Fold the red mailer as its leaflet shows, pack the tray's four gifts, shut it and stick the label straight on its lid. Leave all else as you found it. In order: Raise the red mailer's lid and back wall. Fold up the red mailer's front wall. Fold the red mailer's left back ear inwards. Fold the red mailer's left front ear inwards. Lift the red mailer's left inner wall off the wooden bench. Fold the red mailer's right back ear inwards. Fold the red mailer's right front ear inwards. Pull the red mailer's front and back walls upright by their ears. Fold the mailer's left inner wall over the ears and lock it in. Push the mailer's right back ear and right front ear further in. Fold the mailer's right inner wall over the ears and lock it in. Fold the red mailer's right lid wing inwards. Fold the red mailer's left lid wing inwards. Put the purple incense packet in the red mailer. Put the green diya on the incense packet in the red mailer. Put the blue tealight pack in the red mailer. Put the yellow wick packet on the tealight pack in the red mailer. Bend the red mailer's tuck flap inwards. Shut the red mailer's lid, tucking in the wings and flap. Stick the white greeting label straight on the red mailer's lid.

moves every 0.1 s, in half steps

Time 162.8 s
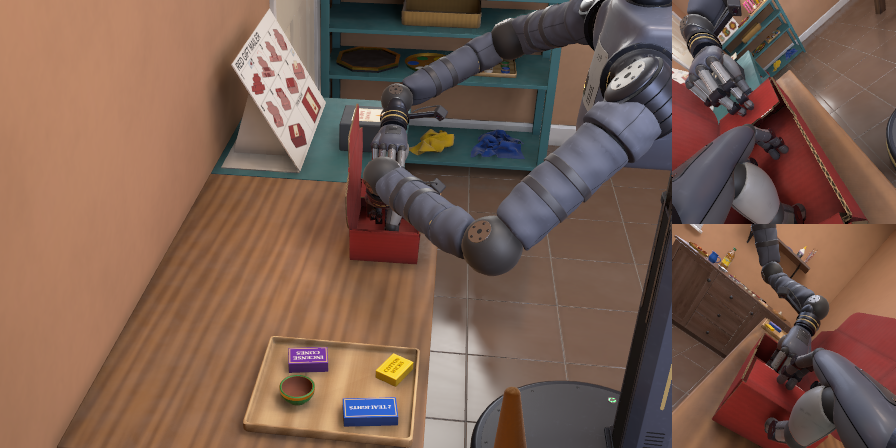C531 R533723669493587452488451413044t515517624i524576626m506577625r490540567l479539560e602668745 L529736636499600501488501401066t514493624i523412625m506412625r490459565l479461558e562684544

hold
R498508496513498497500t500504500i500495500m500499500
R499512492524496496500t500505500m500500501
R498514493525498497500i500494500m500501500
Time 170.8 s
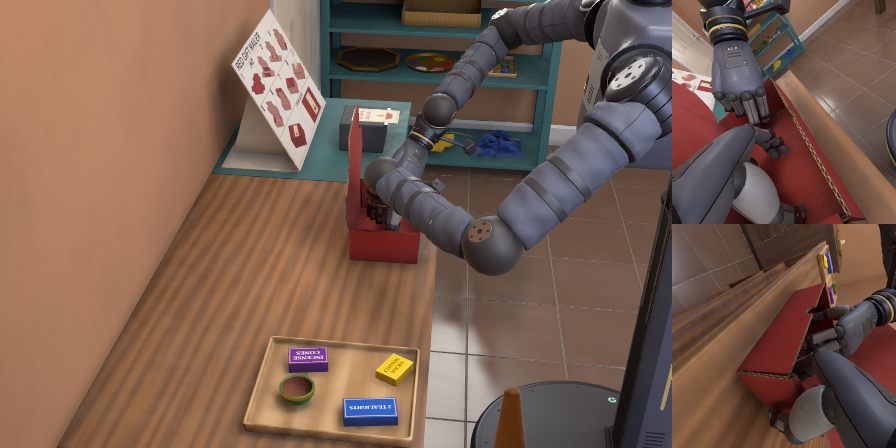C531 R530734670448584516484509402017t518530623i524562624m506562623r489544555l478542551e600663747 L529736636499600501488501401067t515493624i523412625m506412625r490459565l479461558e562684544

R497508503t497496502i500498501m500499502
Rm500498501
R494512508498500499500i500496500m500496500r500499506
R494510511496498499500i500495500m500495500
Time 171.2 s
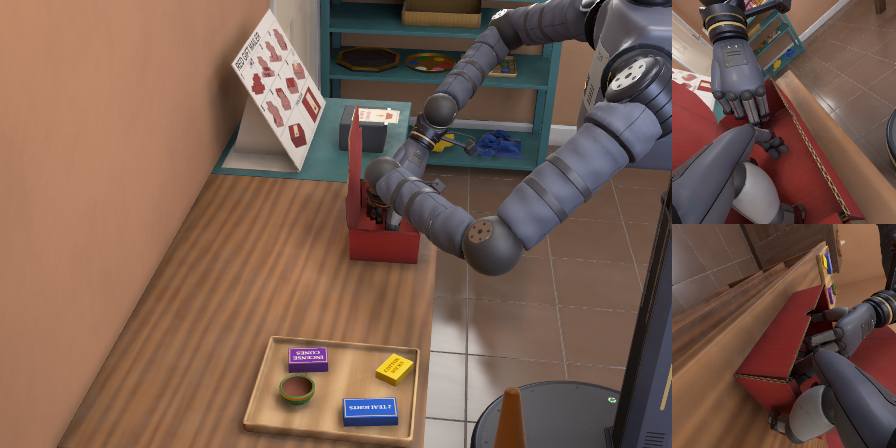C531 R531733669448584515484508402019t515526625i524560625m506560625r490541563l478539559e600663747 L529736636499600501488501401067t514493624i523411625m506412625r490459565l479461558e562684544

R496508515494496498500i500495500m500496500
R496508515491496498500i500495500m500495500
R495508516488496498500i500495500m500495500
R493508518487494500500i500495500m500495500
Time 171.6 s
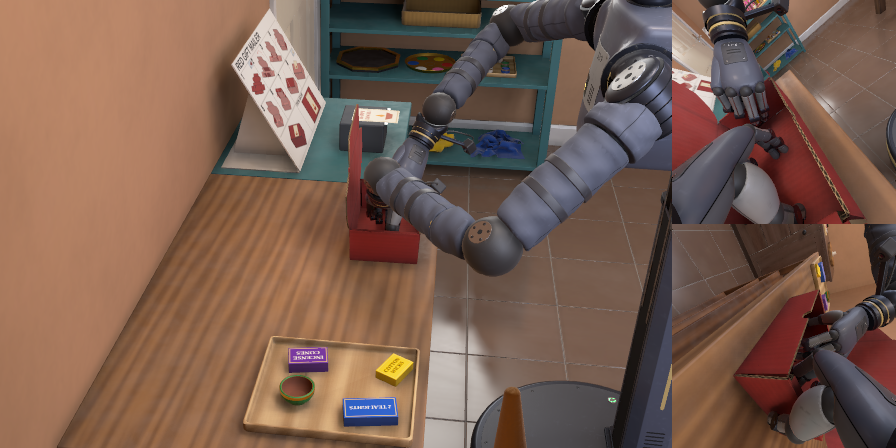C531 R531733669447584508488502401013t515526625i524554626m506554625r490542565l478539560e601660748 L529736636499600501488501401067t514493624i523411625m506411625r490459565l479461558e562684544

R495510519487494500500t501512497i499496498m500498498
R494510521488496498500t502529490i497489494m499491494r500499499l501501498
R495510519488496498500t505543480i495482490m499485489r500500497
R495510516490496500500t505546477i495480489m499483489r500500498l501501497
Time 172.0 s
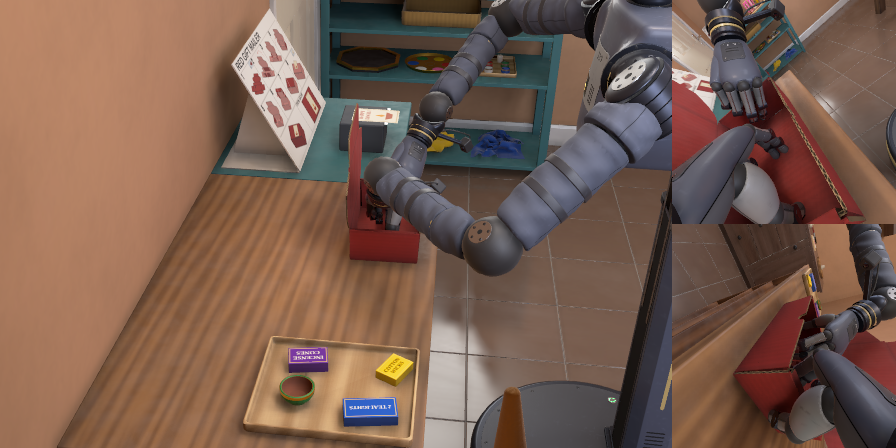C531 R531732670446584498494494400008t516528624i523552625m505551623r489544565l479539558e600655750 L529736636499600501488500401065t514491624i523411625m506411625r490459565l479461558e562684544

Ri495480490r500500497
R496508512494502498500t505544477i496483491m499486491r500499497l501500498
Rr500499497l500500498
Rr500498497l500500498
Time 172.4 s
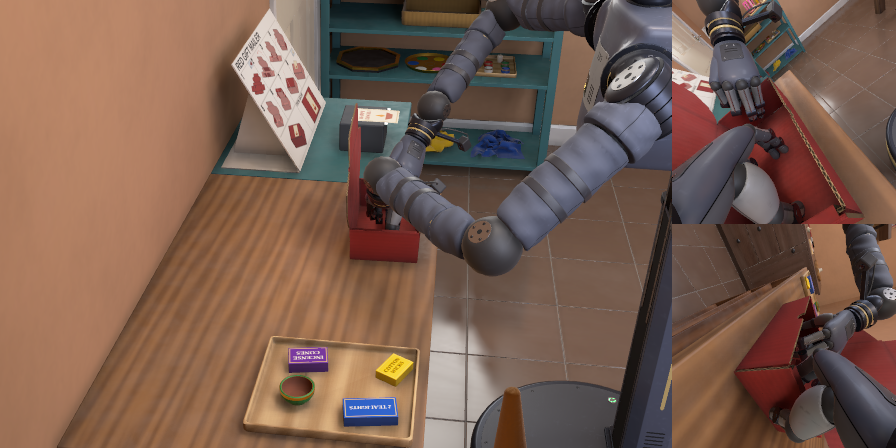C531 R530732671446584497495493400003t516531624i523549624m506549623r489548563l479540556e598652750 L529736636499600501488500401064t514490624i523411625m506412625r490459565l479461558e562684544

Rm498485491l500500498
hold
Rt504541478i495482490m498484490l500501498
R500510503504504488500
